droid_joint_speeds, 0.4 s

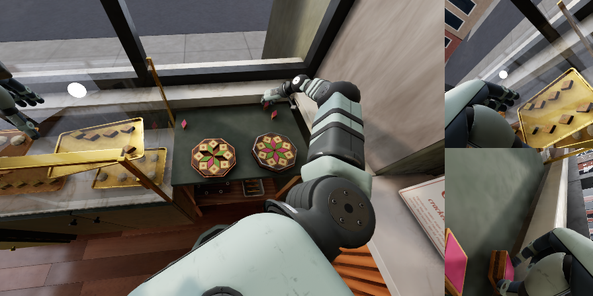R joints 100 56 7 44 -36 -39 -91, 551 -557 27, 31 -22 -92, 58 81 0, 11, tips 13 22 105, 13 54 105, 5 36 61, -8 34 54. L joints 163 30 54 105 66 -26 -20, 471 165 393, 0 0 -100, -100 0 0, 81, tips 13 10 103, 18 -89 104, 3 -89 105, -11 -90 102. Torso joints 836. Base. Head -30 58. Camera 114 -37 615, 46 -26 -85, -50 -87 0

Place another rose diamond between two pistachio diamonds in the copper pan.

[1.13, -0.25, -0.87, 1.33, 0.43, 0.86, 0.01, 1.00, -0.001, 0.004, -0.002, -0.002, -0.004, 0.000, 0.000, 0.000, -0.006, 0.000, 0.001, -0.006, 0.00, 0.00, 0.00, 0.01, 0.00, 0.01, 0.00, 0.00, 0.000, 0.000, 0.000, 0.000, 0.000, 0.000, 0.000, 0.000, 0.000, 0.000, 0.000, 0.000, 0.002, 0.000, 0.000, 0.000, 0.00, 0.00]
